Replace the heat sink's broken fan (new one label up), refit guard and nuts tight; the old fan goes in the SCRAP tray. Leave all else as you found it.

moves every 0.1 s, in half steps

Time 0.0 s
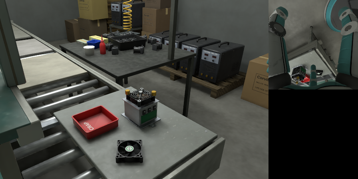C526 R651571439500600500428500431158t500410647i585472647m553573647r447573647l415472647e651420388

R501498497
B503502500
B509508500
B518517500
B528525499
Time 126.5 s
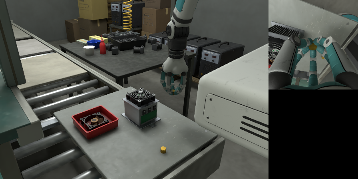C526 R542598454500600501505501400015t500484646i514495647m509512646r491512647l485495646e560450403

R430446519500482500500
R426476521498482501500
R430506519498486501500
R446528515500490500500
R469536508500492500500
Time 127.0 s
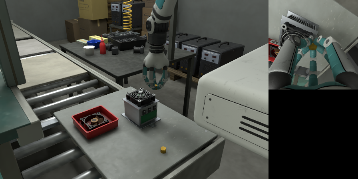C526 R525598459501600500518500402015t500484646i514495647m509512646r491512647l485495646e551453402

R490528502m490490492r511488490
R498512501
R502500499
hold
hold
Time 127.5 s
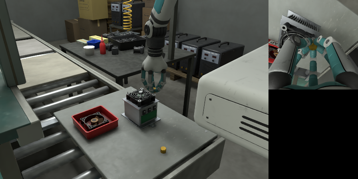C526 R524601459500600500519500402015t500484646i514495647m509512646r491513647l485495646e550456404

R502504499
R502510499
R502514499
R502512499501508502500
R502506499501544502500r511487491l515503491
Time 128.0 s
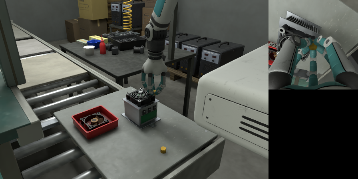C526 R524604459500600500512500401015t500484646i514495647m509512646r491513647l485495646e550459405

R502500499500582500500
R502498499500600500500
R500498500500602500500
R500500500500604500500
R502500499500604500500
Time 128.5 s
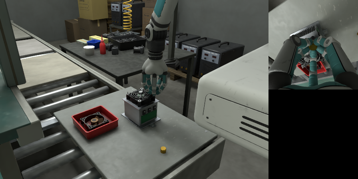C526 R524604459500600500427500431015t500484646i514495647m509512646r491513647l485495646e550459405

R502498499500604500500
R502498499500604500500
R502500499500602500500
R502500499500602500500
R502498499500604500500
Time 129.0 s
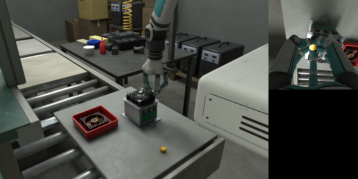C526 R524604459500600500402500522015t500484646i514495647m509512646r491513647l485495646e549459405

R502500499500604500500
R502500499500604500500
R502498499500604500500i484506491l515502492
R502500499500604500500
R504500499500604500500
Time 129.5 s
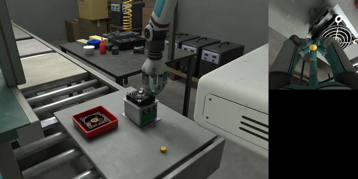C526 R524604459500600500464500593015t500484646i514495647m509512646r491513647l485495646e549459405

R504500499500604500500
R504500499500604500500
R504500499500604500500
R504500499500604500500
R504500499500602500500
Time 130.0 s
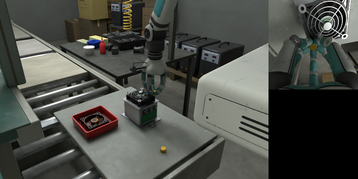C526 R524604459500600500549500587015t500484646i514495647m509512646r491513647l485495646e549459405

R503500497500602500500i484507490r510487491
R503500497500604500500
R501500497500604500500
R501500497500604500500
R501500497500604500500
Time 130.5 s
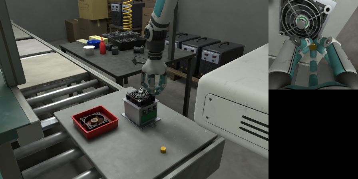C526 R524604459500600500600500508015t500484646i514496647m509512646r491513647l485495646e549459405

R501500497500604500500
R501498497500604500500
R501494497500604500500
R501492497500576500500
R502492499500534500500
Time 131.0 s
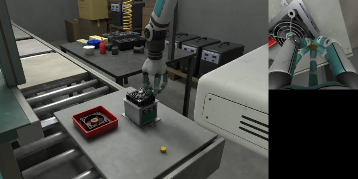C526 R524604459500600500566499425015t500484646i514496647m509512646r491513647l485495646e549459405

hold
hold
R501496497t500507496i488505493m493493495r507490494l511502495
R501496497501494502500t500502499i497501498m498498499r502497498l503501499
R501496497500488500500t500499500i501500500m500501500r500501500l499500500
R499498498500480500500r500501500
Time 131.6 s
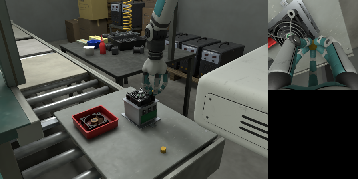C526 R524604459500600500569500427018t500483647i516495647m509513647r490513647l483494647e549458405

R499498498500460500500t500500499m501501499
R502498499500436500500t500499499i500499499r500501499l499500499
R502498499500414500500t500497499i502498499m502502499r498503499l497499499
R501498497501402502500t500495500i506497499m503504500r497505499l495498500
R501498497501398502500t500496501r497504500
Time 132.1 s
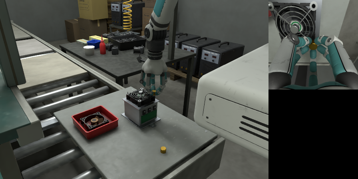C526 R524603459500600500597500474022t500480646i517495647m511515646r489515647l482494646e549458404

R502498499500396500500t500498501i504499500l498500501
R502498499500396500500i501500500
R499498498500396500500
R502498499500396500500
R502498499500396500500
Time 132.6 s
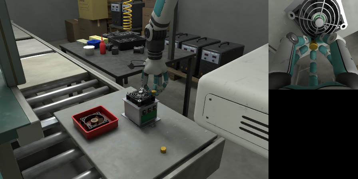C526 R524603459500600500575500566029t500477647i522493647m513518646r487518647l479493647e549458404

R502498499500396500500
R501498497500394500500
R501498497500394500500
R502498499500396500500
R502498499500396500500
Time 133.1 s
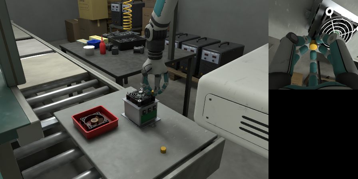C526 R524603459500600500486500599029t500477647i522493647m513518646r487518647l479493647e549458404

R502498499500396500500
R502498499500396500500
R502498499500396500500
R501500497500396500500
R499500498500396500500
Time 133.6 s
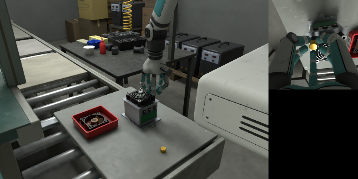C526 R524603459500600500406500534029t500477647i522493647m513518646r487518647l479493647e549458405

R499498498500396500500
R502498499500396500500
R502498499500396500500
R502498499500396500500
R501498497500396500500
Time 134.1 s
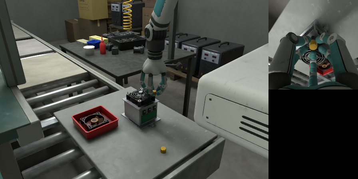C526 R524603459500600500420500440029t500477647i522493647m513518646r487518647l479493647e549459405

R501498497500396500500
R502498499500394500500
R502498499500394500500
R502498499501398502500
R501498497501428502500
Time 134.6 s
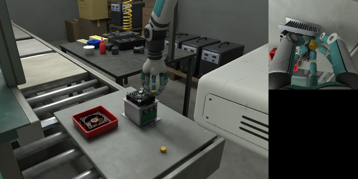C526 R524604459500600500496500400029t500477647i522493647m513518646r487518647l479493647e549459405

R502498499500470500500
hold
R502498499500500500500
hold
Rl501500500
Rt500504500i496501500m498497500r503497500l505501500
R501500497500502500500t500505500i495501500r503496500
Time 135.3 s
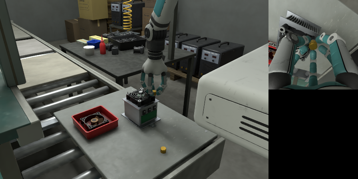C526 R524603459500600500519500402028t500478647i521493647m513518646r487518647l480493647e549458405

R501500497500506500500t500505500i495501500m498496500r503496500l506502499
R500498500500506500500t500505500i495501500m497496500r503495500l506502499
R500498500500512500500t500501500i495502500m497496500r503496500l501501500
R501498497500520500500t500499500i495502500m497496500r503495500
R501498497500540500500t500503499i496501498m498497498r502497498l505501498
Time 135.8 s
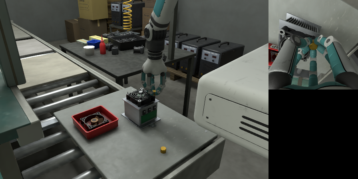C526 R524603459500600500508500400018t500482647i516494648m510514647r490513648l483495648e549459405

R502500499500564500500t500507497i492503495m495495496r504494495l510502495
R502500499500584500500t500508496i491504494m495494495r505493494l511503494
R502498499502598499500t500507496i491504494m494493494r506491494l511503494
R501498497502602499500t500508496i490505494m493491494r507490494l512503494
R501498497500604500500t500508496i489505493m493490493r507489493l514503493
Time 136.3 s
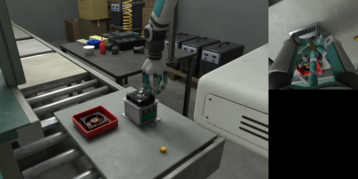C526 R524604459500600500435500424016t500484646i515494646m510513646r491513646l484496647e549459404

R502498499500604500500m493491494
R502498499500604500500
R501498497500604500500
R501498497500604500500
R501498497500604500500
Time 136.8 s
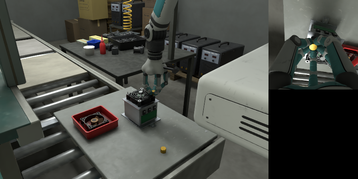C526 R524604459500600500401500512016t500484646i515494646m510513646r491513646l485496647e549459405

R501498497500604500500
R501496497500604500500
R501496497501604502500i490506494r507490493l514502492
R501498497501602502500
R501498497500602500500
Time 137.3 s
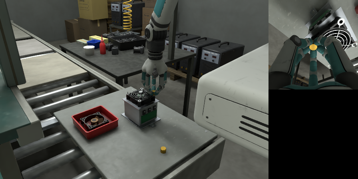C526 R524604459500600500454500589016t500484646i515495646m510513646r491513646l485496647e549459405

R501496497500604500500
R501496497500604500500
R502496499500604500500
R502496499500604500500
R501496497500604500500
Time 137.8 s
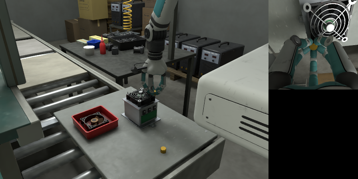C526 R524604459500600500548500587016t500484646i515495646m510513646r491513646l485497647e549459405

R501496497501604502500
R502496499501604502500
R502496499500604500500
R500496500500604500500
R502496499500604500500
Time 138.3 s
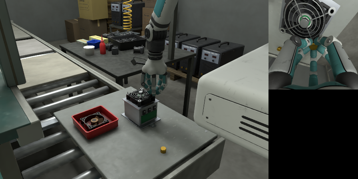C526 R524604459500600500600500508016t500484646i515495646m510513646r492513646l485497647e549459405

R502496499500604500500
R502496499500604500500t500509495i490507494r506490494l514503492
R502496499500602500500
R502496499500584500500
R501496497499544498500
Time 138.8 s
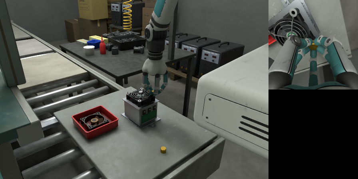C526 R524604459500600500571500430016t500484646i515495646m510513646r491513646l485497647e549459405

hold
hold
R502496499500498500500t500507496i492505495m495492495r505492495l511502494
R502496499501494502500t500503499i497502499m498497499r502497499l504501498
R502496499501488502500t500499500i501500500m500501500r500501500l499500500
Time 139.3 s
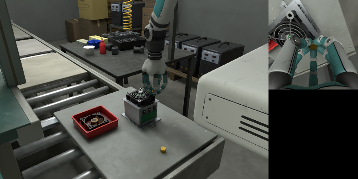C526 R524604459500600499563499423016t500484646i515495646m510513646r491513646l485497647e549459405

R501496497502480499500
R501498497502460499500t500499499m501500499r500500499
R501498497500436500500i501500499m501500499r500501499l500500499
R502496499500414500500t500498500i502499500m502502500r499502500l498499500
R502496499500402500500t500495500i505498500m503504500r497504500l494498500
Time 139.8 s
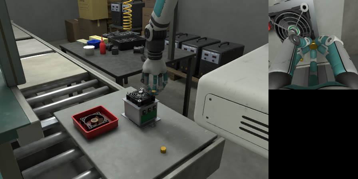C526 R524604459500600500588500453020t500482646i518495647m511515646r490515646l483496647e549458404

R502498499500396500500i504498500l495497500
R502498499500396500500t500497500m501502500
R502498499500396500500i501499500l499499500
R501498497500394500500
R501498497500394500500
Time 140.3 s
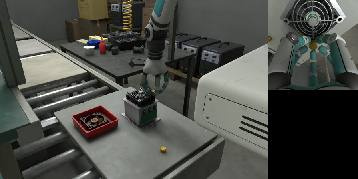C526 R524603459500600500583500556029t500477646i522493647m513518646r487518646l478493647e549458404

R502498499500396500500
R502498499500396500500
R502498499500394500500
R502498499500394500500
R502498499500396500500
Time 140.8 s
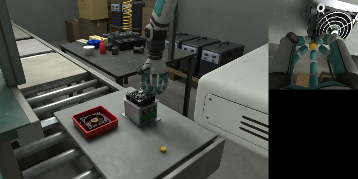C526 R524603459500600500498500600029t500477646i522493647m513518646r487518646l478493647e550458404

R501498497500396500500
R501498497500394500500
R502498499500394500500
R502498499500396500500
R502498499500396500500
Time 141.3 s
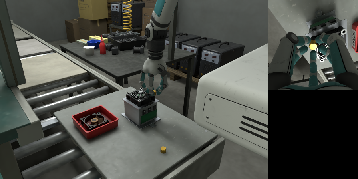C526 R524603459500600500415500553029t500477646i522493647m513518646r487518646l478493647e550458404

R499498498500394500500
R499498498500394500500
R502498499500396500500
R502498499500396500500
R502498499500394500500
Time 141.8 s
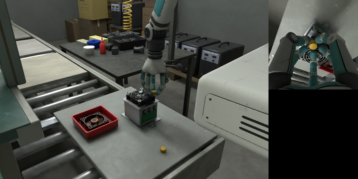C526 R524603459500600499409500458029t500477646i522493647m513518646r487518646l478493647e549458405

R501500497500394500500
R501500497501396502500
R502498499501396502500
R502496499502394499500
R502498499502396499500
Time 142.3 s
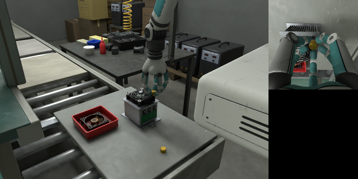C526 R524603459500600500476500403029t500477646i522493647m513518646r487518646l478493647e549458404

R501498497500426500500
hold
R502498499500494500500
hold
Rr500499500l501500500
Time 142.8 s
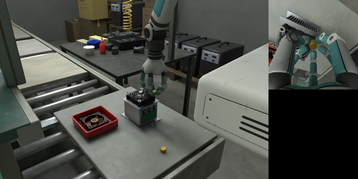C526 R524603459501600500519500402029t500477646i522493647m513518646r487518646l478493647e549458404

R502500499500502500500t500503500i496501500m498497500r502497500l504501500
R500500500500504500500t500504500i495502500r502496500l505501500
R499500498500504500500t500504500m498497500r503496500l505501500
R501500497501506502500t500504500i495502500m498496500r503496500l505502500
R504498499501512502500t500504500i495502500m498496500r503496500l505502500
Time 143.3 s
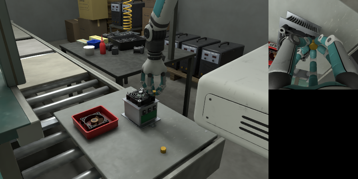C526 R524604459500600500516500401020t500482646i517494647m511515646r490514647l483495647e549459405

R502498499500520500500t500504500i499500500m498496500r503496500l503501500
R501498497500540500500t500501499i497501498m499499499r502498498l503501498
R501498497500566500500t500503498i493503496m496495497r504493496l508502496
R502500499500586500500t500507496i488505493m493492494r506490493l512503493
R502498499500596500500t500509495i486506492m492491493r507489492l514503492
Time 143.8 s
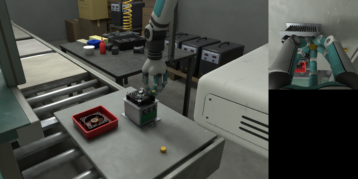C526 R524604459500600500468500405016t500484646i516494647m510513646r491513647l485496647e549459405

R502498499500602500500t500508496m493491494
R502498499500604500500i488506493r506489493
R501496497500604500500
R501496497500604500500
R501498497500604500500
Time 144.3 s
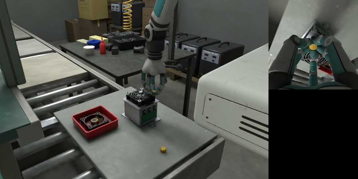C526 R524604459500600500404500473015t500484646i515495647m509513646r491513646l485495647e549459405

R501498497500604500500
R501496497500602500500
R501496497500602500500
R501496497500604500500
R501496497501604502500
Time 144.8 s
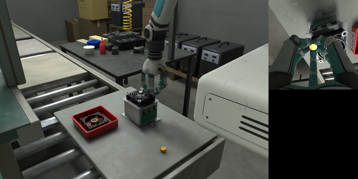C526 R524604459500600500424500565016t500484646i515495647m509513646r491513646l485495647e549459405

R502496499501604502500
R502496499500604500500
R501496497500604500500
R501496497500604500500
R501496497500604500500
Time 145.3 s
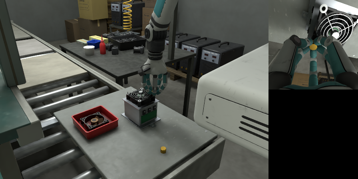C526 R524604459500600500502500600016t500484646i515495647m509513646r491513646l485495647e549459405

R501496497500604500500
R502496499500604500500
R502496499500604500500
R502496499500604500500
R502496499502604499500
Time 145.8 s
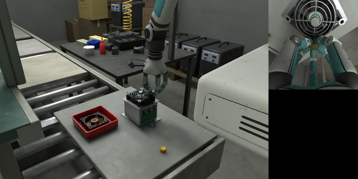C526 R524604459500600500589500545016t500484646i515495647m509513646r491513646l485495647e549459405

R502496499502604499500
R501496497500602500500
R502496499500602500500
R502496499500588500500
R502496499500562500500
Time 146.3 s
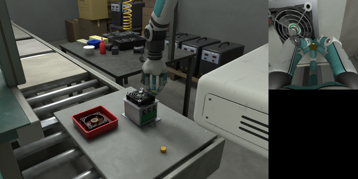C526 R524604459500600500590500456016t500484646i515495647m509513646r491513646l485495647e549459405

R502496499500542500500i488506493m495490494r506489494l513504493
R502496499502534499500t500506497i490506494m496492495r504491495l511503494
R502496499502534499500
R501496497500534500500t500505497i492505495m497494496r504492496l510503495
R502496499500530500500
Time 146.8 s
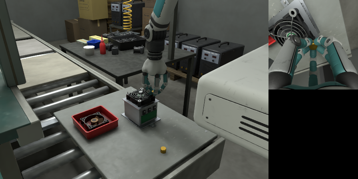C526 R524604459500600500568500427016t500484646i515495647m510513646r491513647l485495647e549459405

R502496499500516500500
Ri491505495m496493496
hold
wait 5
R502494499t500503499i494503497m498496498r503495497l507502497
R502494499500496500500t500501499i499501499m499499499r501499499l502500499
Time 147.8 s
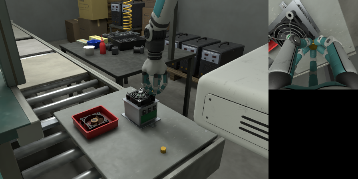C526 R524604459500600500563500422016t500484646i516495647m510513646r490513647l484495647e549459405

R502496499500490500500t500499500i501500500m500501500r500501500l499500500
R502496499501480502500
R501496497501458502500t500499500i501500500m501500500r499500500
R501496497500436500500t500499500m501500500r499501500l499500500
R502498499500416500500t500496500i503499500m503503500r498503500l497499500
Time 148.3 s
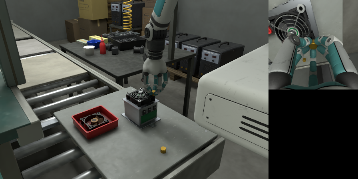C526 R524603459500600500588500453021t500482646i517495647m511515646r489515647l483495648e549458404

R502498499500402500500i503499500l496499500
R501496497500396500500i504498500m502502500r498503500
R501496497500394500500m501501500l497499499
R502498499500394500500r499501499
R502500499500396500500t500499500
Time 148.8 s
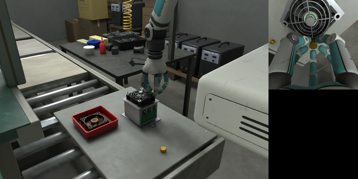C526 R524603459500600500588500548027t500478646i521493647m513517646r487518647l479494647e549458404

R502498499500396500500
R502498499500394500500m500501500
R501498497500394500500
R501498497500396500500
R502498499500396500500
